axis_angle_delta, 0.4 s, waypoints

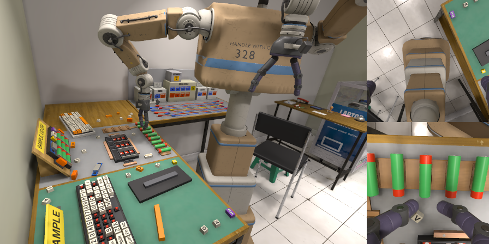R -109 -449 57, 0 0 -100, 91 42 0, 22, tips 0 -19 146, 0 19 147. L 283 -26 380, 0 0 -100, 0 -100 0, 126, tips 0 75 146, 0 -74 147. Base. Camera 827 -379 482, -91 14 -38, 10 99 11

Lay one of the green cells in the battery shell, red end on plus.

right position: -5.3 0.8 -0.6; rotation: -0.89 0.43 -0.12 0.3; gripper: 2.2; thumb: 0.0 -0.1 0.0; index: 0.0 0.0 0.0
left position: 0.0 0.0 0.0; rotation: -0.46 -0.89 0.02 0.1
base: 0.0 0.0 0.0
